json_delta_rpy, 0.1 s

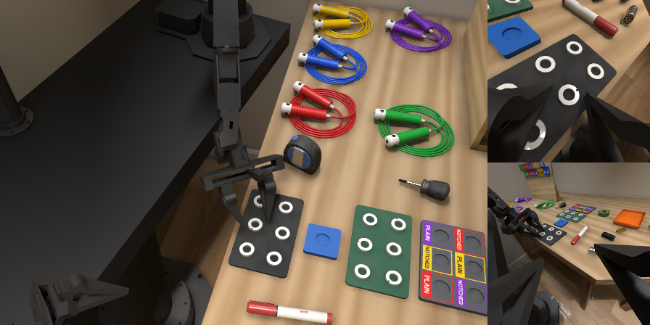R 301 -270 144, 54 74 -41, 83 -54 14, 66. L 348 15 16, 49 -46 -74, -69 -72 -1, 42. Camera 543 -436 734, -29 59 -75, 90 44 1

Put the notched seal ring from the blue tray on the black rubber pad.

{"left": {"rotation": {"roll": -0.1, "pitch": 0.2, "yaw": 0.2}}}
